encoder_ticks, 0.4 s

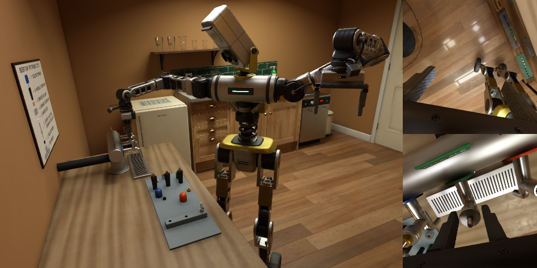R joints 86 118 -92 102 -89 84 -144, 195 -595 204, 0 0 -100, -80 -60 0, 39. L joints 1 118 20 108 124 -98 26, 331 374 423, 0 0 -100, 0 -100 0, 110. Torso joints 479. Base. Camera 1198 307 641, -85 -40 -34, -41 91 -5
3024,3395,1002,3206,1032,3004,413,39,2055,3395,2270,3280,3453,933,2339,110,479,0,0,2048

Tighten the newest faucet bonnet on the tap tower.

3023,3395,1002,3206,1032,3004,412,0,2055,3395,2270,3280,3453,933,2339,110,479,0,0,2048
